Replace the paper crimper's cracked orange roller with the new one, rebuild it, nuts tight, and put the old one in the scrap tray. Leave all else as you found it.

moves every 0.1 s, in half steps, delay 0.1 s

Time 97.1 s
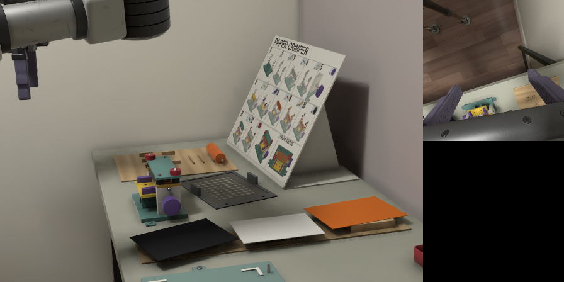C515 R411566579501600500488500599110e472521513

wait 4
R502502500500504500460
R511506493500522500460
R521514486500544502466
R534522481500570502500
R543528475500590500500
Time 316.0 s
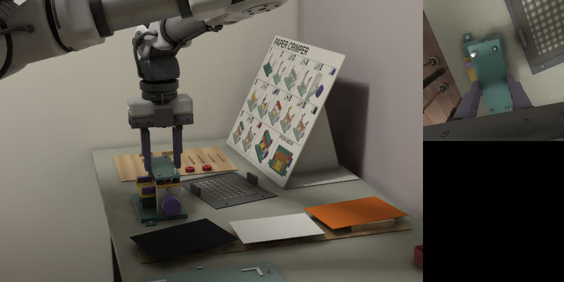C515 R474599557500600500597501523043e513510481

hold
hold
hold
hold
hold
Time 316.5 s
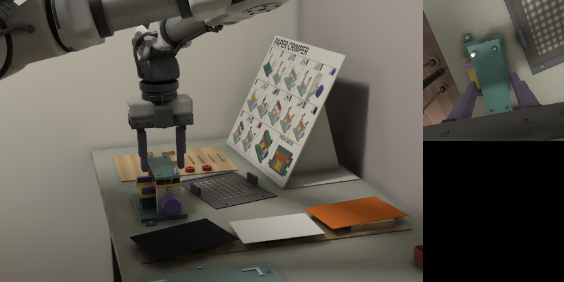C515 R474599557500600500597500523056e513510481

R500490500
R500474500
R501464506
R503460514
R507470535500500500476
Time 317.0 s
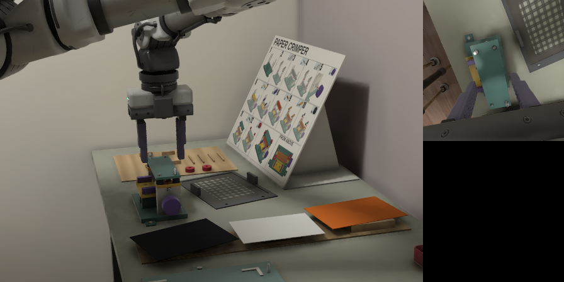C515 R475592558500600501597500523056e512506480

R514484564
R519496592
R522500612
R525502622
R526500626500500500500
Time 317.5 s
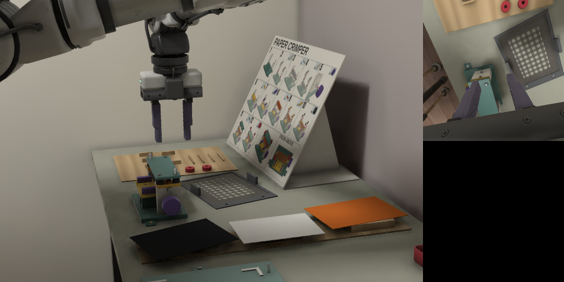C515 R480590582500600500597500523032e511509500

R524510618
R520526602
R518548578
R513570552
R507574529
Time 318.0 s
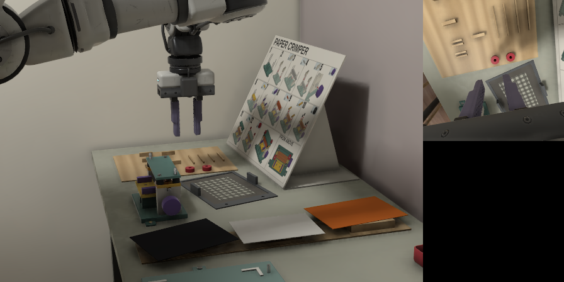C515 R485599606500600499597500523032e506519521

R503558512
R500534502
R500516500
R500508500
hold
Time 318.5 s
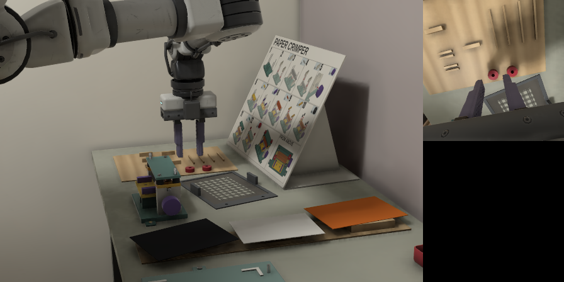C515 R485608607500600500597500523032e505524523

hold
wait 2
R500514498
R500530498
R500538500
R500532500
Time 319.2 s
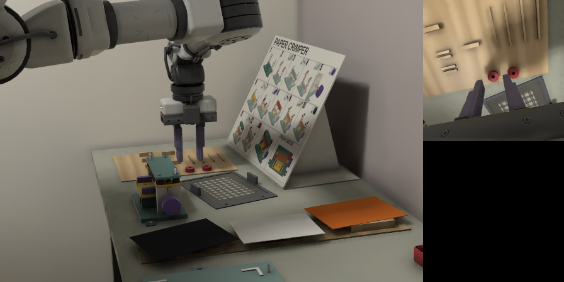C515 R485612607500600500597500523032e505526524

R500520500
hold
hold
R500500500500500500478
hold
hold
